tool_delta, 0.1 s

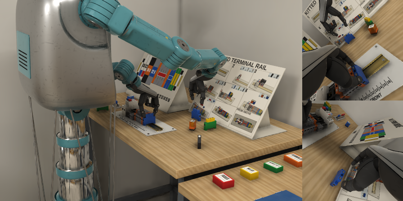R 198 489 1740, 0 100 1, -47 -1 88, 35, tips 15 12 124, 15 81 125, 6 44 74. L -10 528 1660, 1 100 0, -86 1 -51, 19, tips 16 -23 124, 16 -70 125, 6 -45 63. Base. Camera 1402, 0 27 96, 100 0 0

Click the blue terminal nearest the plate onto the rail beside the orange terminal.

R499500501500500500501t500500500i500500500m500500500 L495502516499498500485t502479494i502521494m500500500 B500500500
